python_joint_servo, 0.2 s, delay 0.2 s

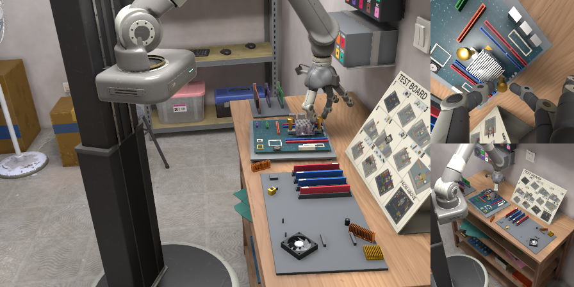R joints -38 47 -6 100 -1 39 -42, 526 301 93, 0 0 -100, 52 85 0, 29, tips 0 -28 176, 30 123 159, 0 25 178, -30 124 157. Torso joints 879. Base. Camera 713 -1104 717, -33 83 -46, 94 34 -7
arm.servo_j([-0.659, 0.824, -0.109, 1.750, -0.025, 0.674, -0.732])
arm.gripper.move(0.029)
arm.move_thumb(0.000, -0.028, 0.176)
arm.move_index(0.030, 0.123, 0.159)
arm.move_middle(0.000, 0.025, 0.178)
arm.move_ring(-0.030, 0.124, 0.157)
torso.move(0.879)
base.move(0.000, 0.000, 0.000)

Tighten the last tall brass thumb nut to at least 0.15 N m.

arm.servo_j([-0.660, 0.824, -0.110, 1.752, -0.024, 0.670, -0.730])
arm.gripper.move(0.021)
arm.move_thumb(0.000, -0.020, 0.176)
arm.move_index(0.030, 0.125, 0.156)
arm.move_middle(0.000, 0.019, 0.178)
